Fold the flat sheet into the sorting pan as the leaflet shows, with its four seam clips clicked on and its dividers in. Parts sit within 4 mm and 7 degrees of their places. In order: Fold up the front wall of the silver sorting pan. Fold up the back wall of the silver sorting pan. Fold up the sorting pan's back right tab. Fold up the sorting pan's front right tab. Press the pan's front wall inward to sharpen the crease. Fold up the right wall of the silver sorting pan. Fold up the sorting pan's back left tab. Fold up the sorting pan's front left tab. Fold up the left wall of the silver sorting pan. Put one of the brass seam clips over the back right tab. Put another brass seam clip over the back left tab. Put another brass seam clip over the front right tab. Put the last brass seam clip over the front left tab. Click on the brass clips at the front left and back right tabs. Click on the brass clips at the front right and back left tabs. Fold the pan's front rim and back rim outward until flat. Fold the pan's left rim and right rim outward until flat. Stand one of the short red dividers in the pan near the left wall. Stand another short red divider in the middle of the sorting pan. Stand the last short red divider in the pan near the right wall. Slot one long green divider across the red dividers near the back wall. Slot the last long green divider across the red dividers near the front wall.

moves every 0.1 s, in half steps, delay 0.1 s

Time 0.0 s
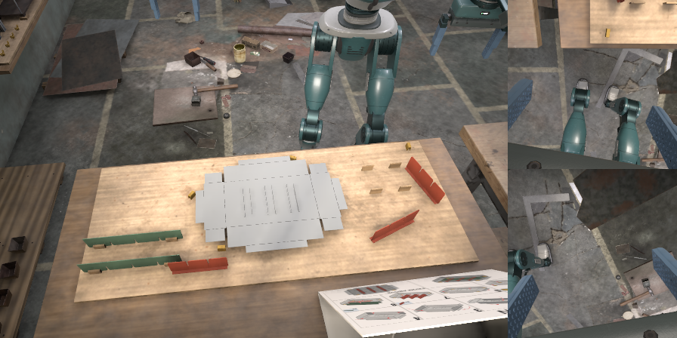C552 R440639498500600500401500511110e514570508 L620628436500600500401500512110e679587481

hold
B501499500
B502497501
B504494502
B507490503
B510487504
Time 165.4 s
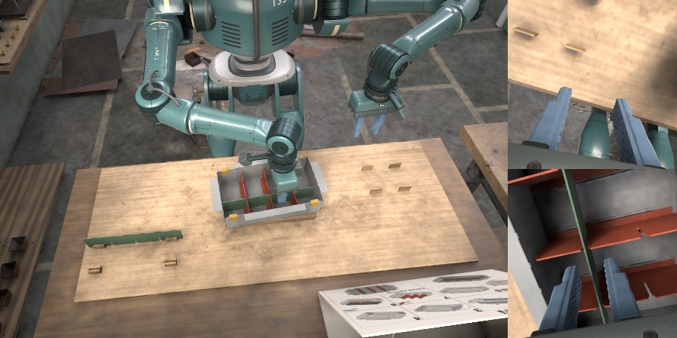C552 R513687374501600500481500598024e444634402 L569667408500600500402500481040e624608459

R455460484
R429476475500502500500
R413492470
R405498468502502500500
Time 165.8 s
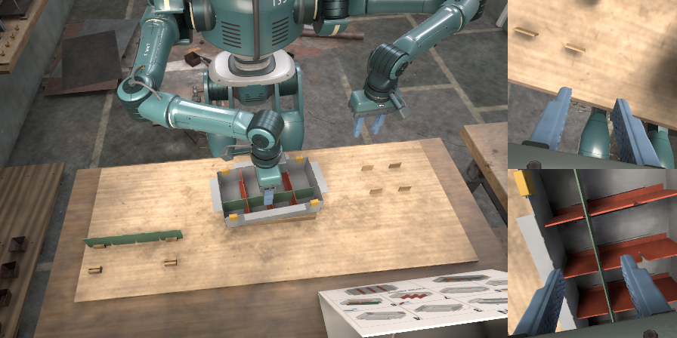C552 R498680369501600500482500598060e431630402 L569667408500600500402500481040e624608459

R405500468502504500500
R406500466
R406500466500504500500
R403500467
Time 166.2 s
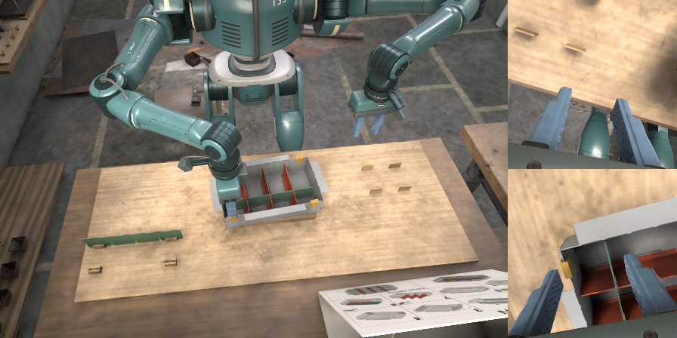C552 R477680362501600500485500599060e416630405 L569667408500600500402500481040e624608459

R403500467500504502500
R406500466
R406500466500502500500
R406500466500502500500
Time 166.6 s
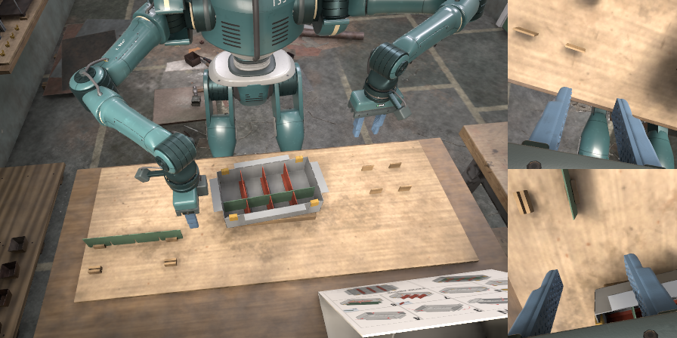C552 R459680356501600500486500599060e407629409 L569667408500600500402500481040e624608459

R406500466
R406498466500502500500
R409498468500504500500
R425500474
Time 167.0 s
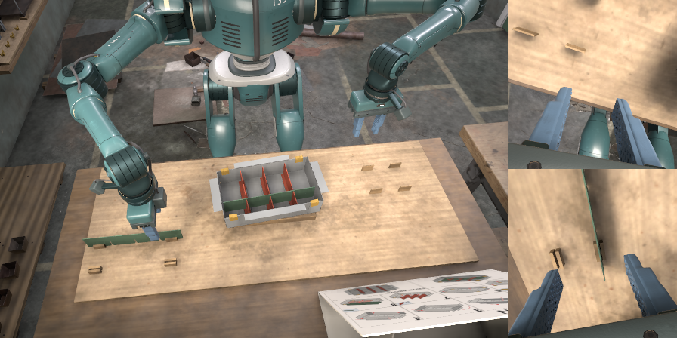C552 R437680348501600500488500599060e400628413 L569667408500600500402500481040e624608459

R445500481
R470500491500500502500
hold
hold
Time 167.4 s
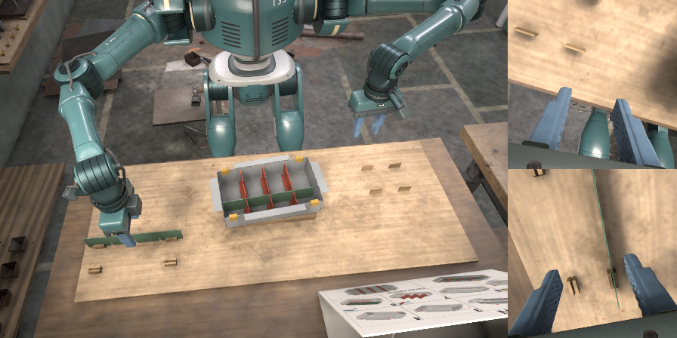C552 R427680345501600500489500599060e398628414 L569667408500600500402500481040e624608459

hold
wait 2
R502500500
hold
hold
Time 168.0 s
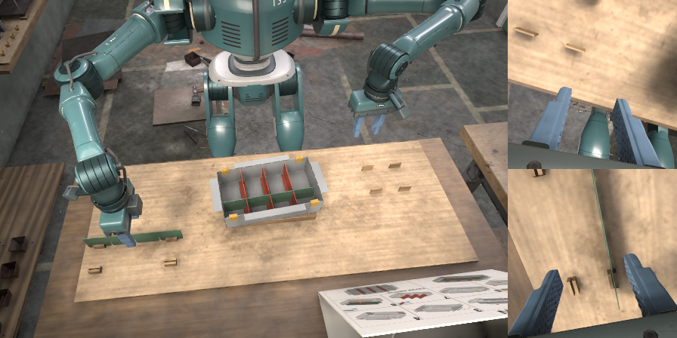C552 R428680345501600500489500599060e398628414 L569667408500600500402500481040e624608459

hold
R506518510500500500470
R507538518500502500464
R507548520
R505546518
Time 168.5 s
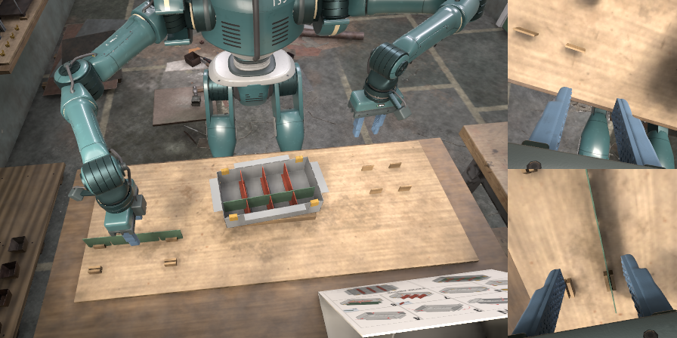C552 R429685348500600500490500599046e396630415 L569667408500600500402500481040e624608459

R503542512
R502536504
R500532500
R500528500
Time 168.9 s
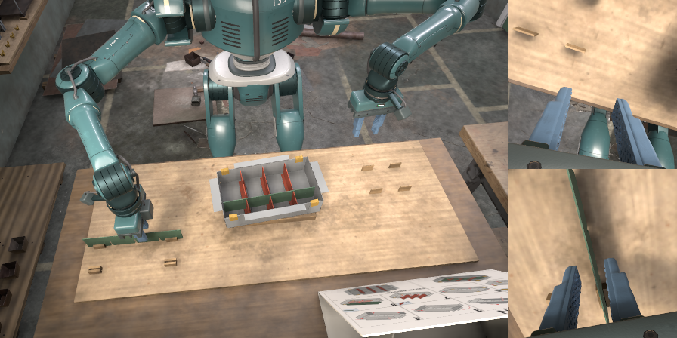C552 R429694350500600500490500599024e396634416 L569667408500600500402500481040e624608459

R500518500
hold
hold
R500498500500500500476
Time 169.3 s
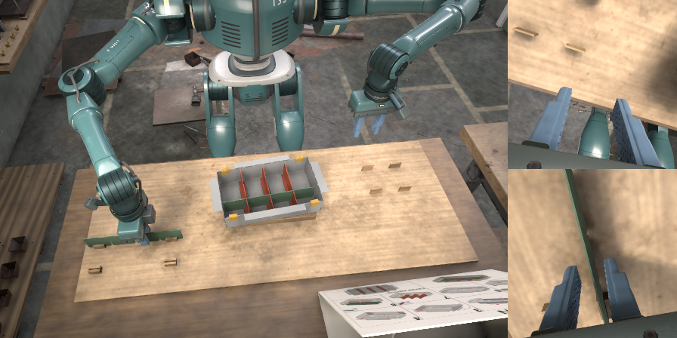C552 R429697350500600500490500599024e396635416 L569667408500600500402500481040e624608459

hold
hold
R500500500
hold
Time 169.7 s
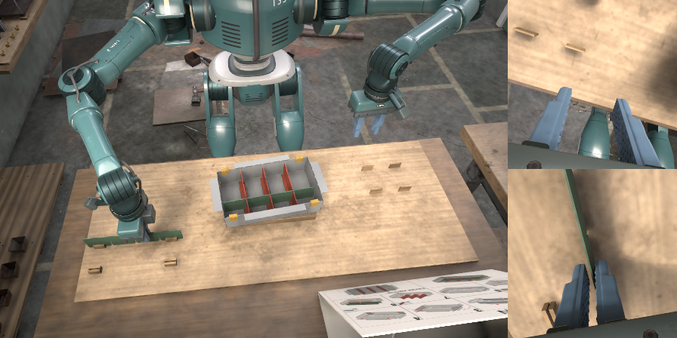C552 R429697350500600500490500599001e396635416 L569667408500600500402500481040e624608459

hold
hold
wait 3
R502476498
R504450500
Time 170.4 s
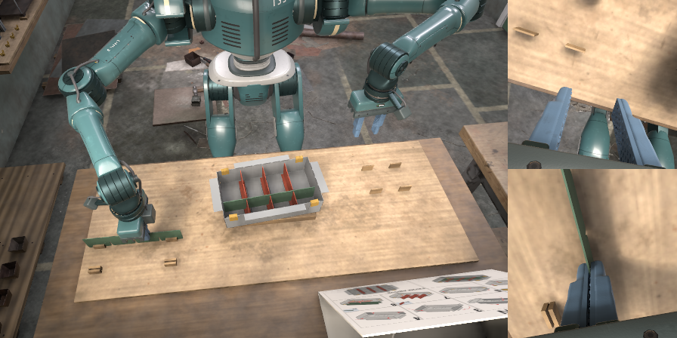C552 R429695350500600501490499600000e396634416 L569667408500600500402500481040e624608459

R518432507
R535428518
R555430527
R573442533500498500500
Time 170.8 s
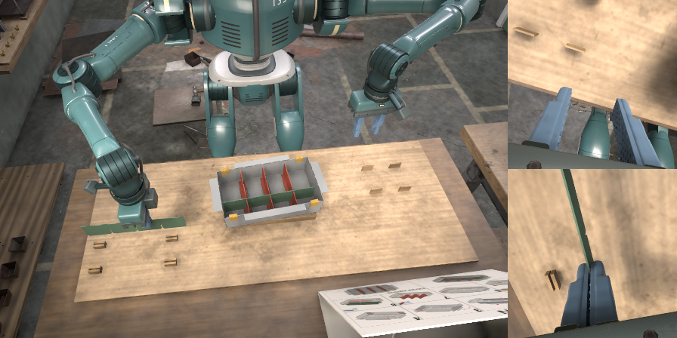C552 R437680353501600500490500599000e396629415 L569667408500600500402500481040e624608459

R584462538500496500500
R592480542500496500500
R594492544500496500500
R596498545
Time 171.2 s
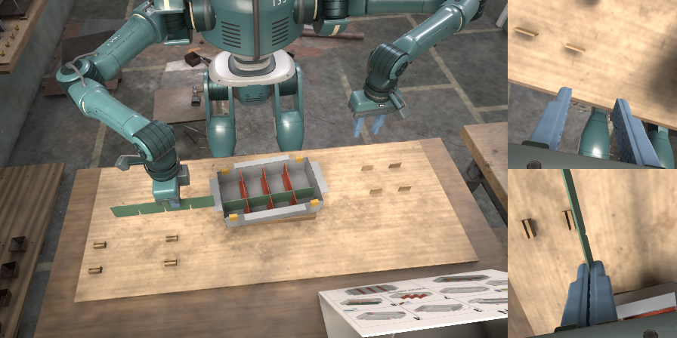C552 R457674362500600500487500599000e401627412 L569667408500600500402500481040e624608459

R596502543502496500500
R596502543
R596500543500496498500
R596500545
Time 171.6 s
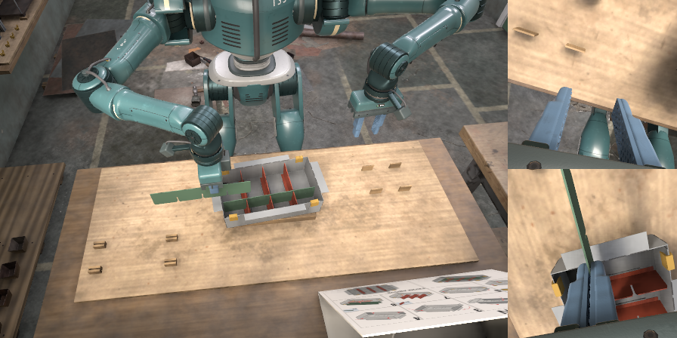C552 R476674370500600501485499599000e410628407 L569667408500600500402500481040e624607459

R594500544500498500500
R594500542500496500500
R594500540
R588500540500498500500
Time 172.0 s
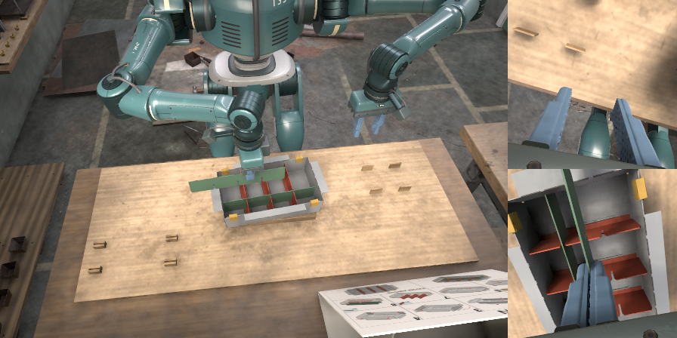C552 R497674380500600501482499598000e424629403 L569667408500600500402500481040e624607459

R573500533
R555500525498498498500
R529500513
hold
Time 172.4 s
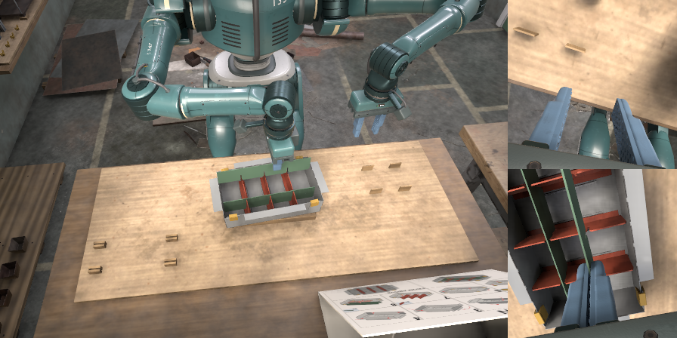C552 R512674387501600500481500598000e439629402 L569667408500600500402500481040e624607459

R500500500
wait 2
R498512498
R498524498502500500500
R498524500
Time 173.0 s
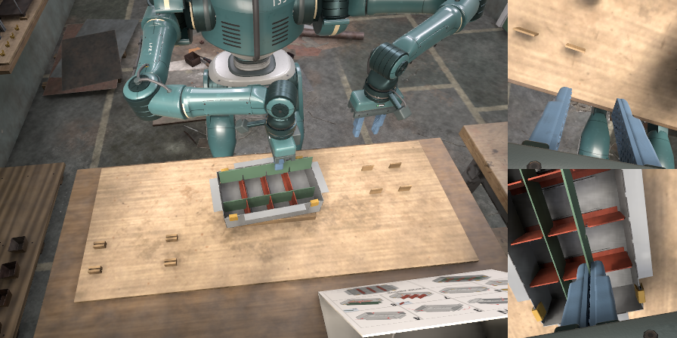C552 R512676386501600500481500598000e439630402 L569667408500600500402500481040e624608459

R500520500
R500518500
R500518500
R500522500
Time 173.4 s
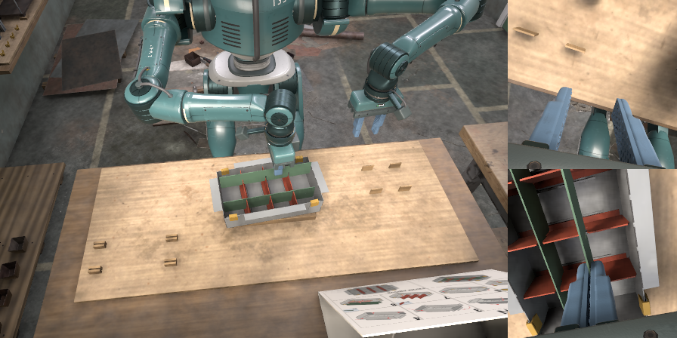C552 R512681387501600501481499598000e439632402 L569667408500600500402500481040e624608459

R500526500
R500528500
R500526500
R500520500
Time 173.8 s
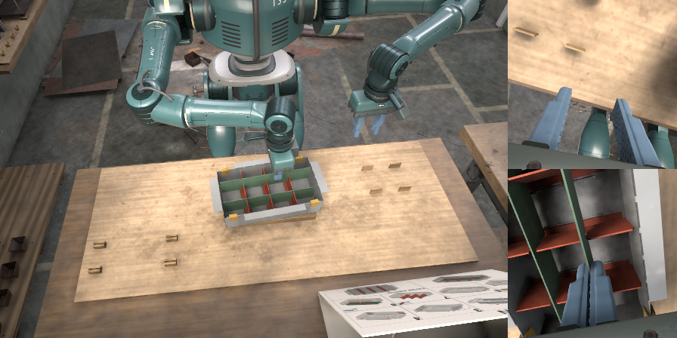C552 R512686387501600501481499598000e439634402 L569667408500600500402500481040e624608459

R500518500
R500518500
R500514500
R500510500
